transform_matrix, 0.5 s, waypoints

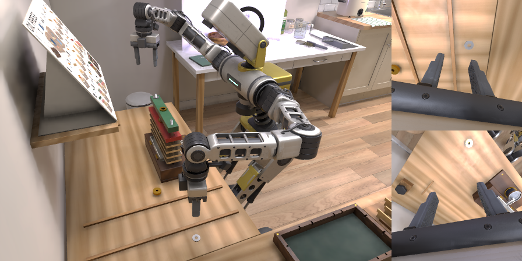R 421 -220 1098, 0 0 -100, -83 56 0, 67. L 458 435 909, 0 0 -100, 27 96 0, 42. Base. Camera 673 941 1539, -32 -76 -56, -93 38 2
right matrix: -0.565 -0.825 0.003 0.421 -0.825 0.565 0.004 -0.220 -0.005 0.000 -1.000 1.098; gripper: 0.067
left matrix: -0.962 0.275 -0.001 0.458 0.275 0.962 -0.002 0.435 0.001 -0.002 -1.000 0.909; gripper: 0.042
base: 0.000 0.000 0.000

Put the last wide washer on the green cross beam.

right matrix: -0.565 -0.825 0.002 0.421 -0.825 0.565 0.003 -0.219 -0.004 0.000 -1.000 1.098
left matrix: -0.866 0.500 -0.003 0.463 0.500 0.866 0.005 0.467 0.005 0.003 -1.000 0.849
